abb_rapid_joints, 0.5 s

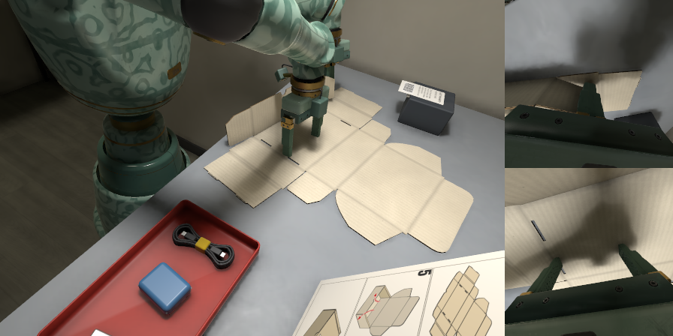R joints 95 7 -115 86 -124 79 -96, 490 -18 836, 16 -7 -98, 39 92 0, 102. L joints 33 32 -26 108 78 -117 30, 503 229 855, 29 -13 -95, 67 74 10, 0. Torso joints 313. Base. Camera 531 -589 1263, -18 70 -69, 93 35 10
T_ROB_R: MoveAbsJ [95.2,7.1,-114.9,85.7,-124.3,79.4,-95.9], vmax, fine, tool0;
T_ROB_R: g_MoveTo 101.9;
T_ROB_L: MoveAbsJ [33.1,31.8,-26.3,108.1,78.5,-117.3,30.1], vmax, fine, tool0;
T_ROB_L: g_MoveTo 0.0;
Set_torso [313.0];
Set_base [0.0,0.0,0.0];

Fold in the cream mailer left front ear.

T_ROB_R: MoveAbsJ [93.6,6.8,-115.4,84.5,-124.7,78.1,-96.1], vmax, fine, tool0;
T_ROB_R: g_MoveTo 102.0;
T_ROB_L: MoveAbsJ [47.8,23.8,-35.8,91.6,101.2,-131.6,44.1], vmax, fine, tool0;
T_ROB_L: g_MoveTo 0.5;
Set_torso [311.7];
Set_base [0.1,0.0,0.0];
